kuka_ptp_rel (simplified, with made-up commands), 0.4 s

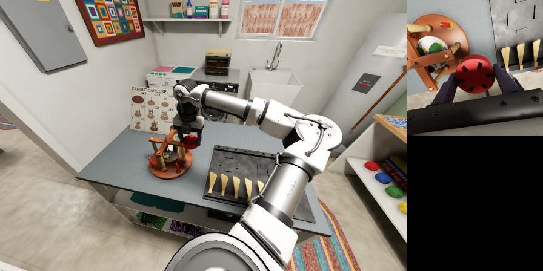R joints 36 105 -79 111 -72 94 77, 653 164 1036, 0 0 -100, -1 -100 0, 67. Torso joints 642. Base. Camera 252 18 1441, 73 16 -66, 21 -98 0

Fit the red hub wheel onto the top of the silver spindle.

PTP_REL {A1 -15.09, A2 2.40, A3 -1.82, A4 -8.47, A5 0.83, A6 0.52, A7 6.46}
GRIP(57.0)
